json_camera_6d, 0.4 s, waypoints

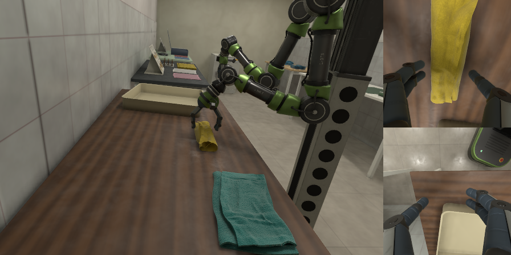R 197 -342 1585, -10 92 38, 16 39 -91, 72, tips 0 -45 145, 12 44 147, -12 44 146. L 60 -7 1035, -10 92 37, -99 -6 -10, 84, tips 0 51 145, 12 -50 146, -12 -50 147. Base. Camera 1249, 10 -92 -37
{"right": {"position": [0.197, -0.342, 1.585], "rotation": [0.982, 0.028, 0.185, 0.160, 0.388, -0.908], "gripper": 0.072, "thumb": [0.000, -0.045, 0.145], "index": [0.012, 0.044, 0.147], "middle": [-0.012, 0.044, 0.146]}, "left": {"position": [0.060, -0.007, 1.035], "rotation": [0.070, 0.379, -0.923, -0.993, -0.062, -0.101], "gripper": 0.084, "thumb": [0.000, 0.051, 0.145], "index": [0.012, -0.050, 0.146], "middle": [-0.012, -0.050, 0.147]}, "base": [0.000, 0.000, 0.000]}

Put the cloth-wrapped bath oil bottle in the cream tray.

{"right": {"position": [0.197, -0.342, 1.585], "rotation": [0.982, 0.028, 0.185, 0.160, 0.388, -0.908], "gripper": 0.073, "thumb": [0.000, -0.046, 0.145], "index": [0.012, 0.045, 0.147], "middle": [-0.012, 0.045, 0.146]}, "left": {"position": [0.057, 0.023, 1.048], "rotation": [0.061, 0.386, -0.920, -0.993, -0.070, -0.095], "gripper": 0.084, "thumb": [0.000, 0.051, 0.146], "index": [0.012, -0.051, 0.147], "middle": [-0.012, -0.049, 0.146]}, "base": [0.000, 0.000, 0.000]}
